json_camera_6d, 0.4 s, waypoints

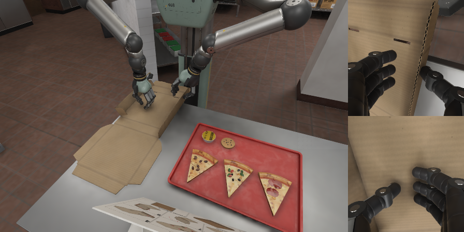R -154 -66 1016, 3 75 66, 91 25 -32, 17, tips 0 -17 142, 23 18 144, 0 18 145, -23 18 145. L 33 -116 1004, -37 57 74, 85 53 2, 35, tips 0 29 146, 23 -22 146, 0 -23 146, -23 -23 147. Base. Camera 1526, -3 -74 -67
{"right": {"position": [-0.154, -0.066, 1.016], "rotation": [0.403, -0.612, 0.680, 0.915, 0.246, -0.321], "gripper": 0.017, "thumb": [0.000, -0.017, 0.142], "index": [0.023, 0.018, 0.144], "middle": [0.000, 0.018, 0.145], "ring": [-0.023, 0.018, 0.145]}, "left": {"position": [0.033, -0.116, 1.004], "rotation": [0.380, -0.629, 0.678, 0.848, 0.530, 0.016], "gripper": 0.035, "thumb": [0.000, 0.029, 0.146], "index": [0.023, -0.022, 0.146], "middle": [0.000, -0.023, 0.146], "ring": [-0.023, -0.023, 0.147]}, "base": [0.000, 0.000, 0.000]}

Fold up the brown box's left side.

{"right": {"position": [-0.154, -0.060, 1.026], "rotation": [0.399, -0.619, 0.677, 0.916, 0.248, -0.314], "gripper": 0.028, "thumb": [0.000, -0.023, 0.144], "index": [0.023, 0.023, 0.146], "middle": [0.000, 0.022, 0.147], "ring": [-0.023, 0.022, 0.147]}, "left": {"position": [0.009, -0.117, 1.013], "rotation": [0.381, -0.627, 0.680, 0.845, 0.534, 0.018], "gripper": 0.013, "thumb": [0.000, 0.014, 0.142], "index": [0.023, -0.022, 0.146], "middle": [0.000, -0.023, 0.146], "ring": [-0.023, -0.023, 0.147]}, "base": [0.000, 0.000, -0.001]}
